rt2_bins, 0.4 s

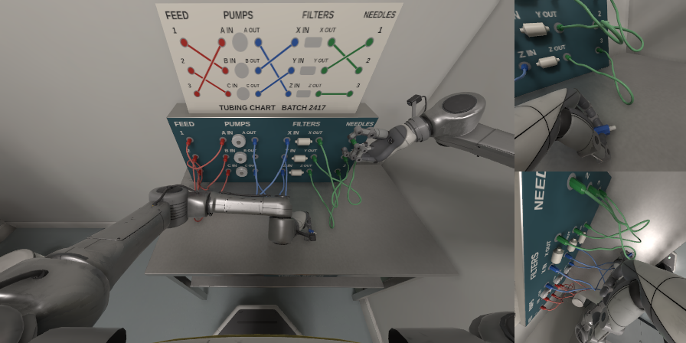R 540 -260 380, 9 100 0, 0 0 -100, 17, tips 16 27 122, 18 74 124, 7 47 80, -11 44 71. L 443 -214 6, -14 -46 -88, -95 30 0, 1, tips 18 -38 121, 19 -64 123, 7 -48 69, -11 -45 61. Base. Head 0 46. Camera 136 -3 684, 69 0 -72, 0 -100 0

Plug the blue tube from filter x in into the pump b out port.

0 128 128 128 128 128 128 212 128 128 128 128 128 128 128 128 128 128 128 128 97 143 153 108 159 136 255 127 137 132 126 120 134 128 127 126 128 127 127 128 128 128 128 128
